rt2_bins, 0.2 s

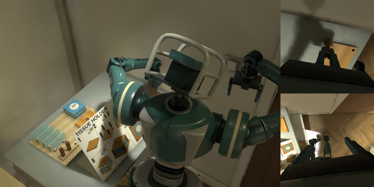R 361 -209 1132, 0 0 -100, 0 -100 0, 110. L 557 297 832, 1 0 -100, -24 -97 0, 15. Base. Camera -733 -196 2117, 66 30 -69, 39 -92 -3

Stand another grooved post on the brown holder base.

0 128 128 128 128 128 128 0 128 128 123 128 128 130 254 128 128 128
